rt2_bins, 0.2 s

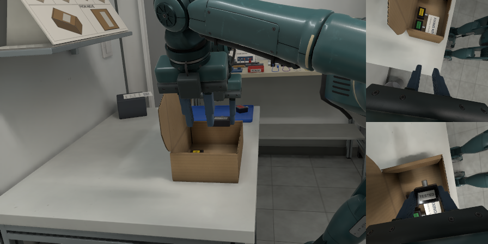R 417 35 104, 1 -22 -98, -100 -1 -1, 49. L 414 328 201, 0 -38 -92, -100 -2 0, 26. Base. Camera 298 901 387, 24 -92 -31, -97 -23 -8

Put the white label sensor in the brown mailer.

0 128 132 95 128 128 130 164 128 128 128 128 128 128 195 128 128 128
